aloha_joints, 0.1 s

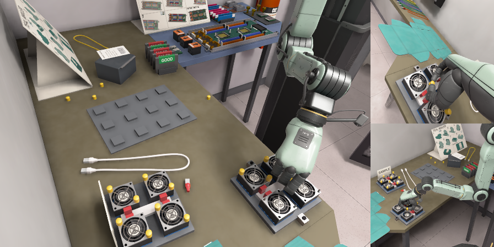R joints -43 -5 116 -14 -76 22, 432 287 53, 0 0 -100, 94 34 0, 1, tips 22 41 128, 25 68 130, 8 53 76, -14 51 67. Torso joints 745. Base. Camera 889 398 594, -48 -55 -69, -79 61 5
[-0.747, -0.095, 2.017, -0.239, -1.324, 0.386, 0.01, 0.022, 0.041, 0.128, 0.025, 0.068, 0.130, 0.008, 0.053, 0.076, -0.014, 0.051, 0.067, 0.745, 0.000, 0.000, 0.000]

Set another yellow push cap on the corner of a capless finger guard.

[-0.745, -0.097, 2.010, -0.239, -1.314, 0.386, 0.00, 0.023, 0.045, 0.127, 0.025, 0.064, 0.128, 0.008, 0.053, 0.076, -0.014, 0.051, 0.067, 0.745, 0.000, 0.000, 0.000]
